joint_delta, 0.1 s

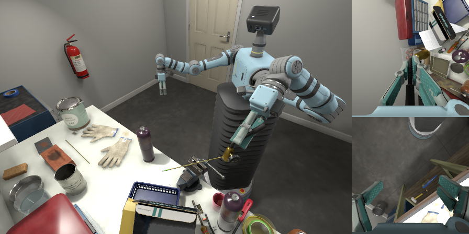R joints 69 0 46 0 -115 0, 551 -211 1126, 0 0 -100, 0 100 0, 120. L joints 39 106 97 74 -86 127, 340 611 1450, 62 51 -59, -46 -38 -80, 8. Torso joints 489. Camera 525 920 1808, -4 -76 -64, -100 8 -4

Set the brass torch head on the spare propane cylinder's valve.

R499502500501500499500 L622287548335366450492
